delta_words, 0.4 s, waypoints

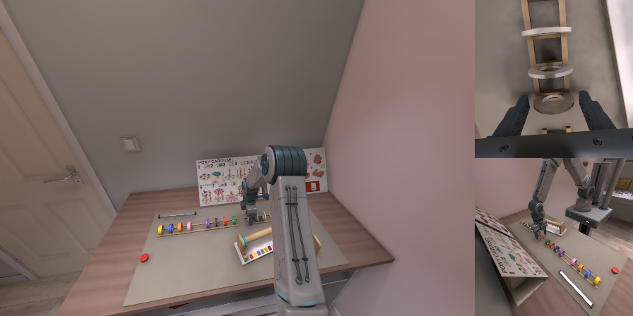R 62 698 574, 0 100 0, 16 0 -99, 66. Base. Camera 739, 0 50 87, 100 0 0

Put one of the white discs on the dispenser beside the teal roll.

R right 0 close 18
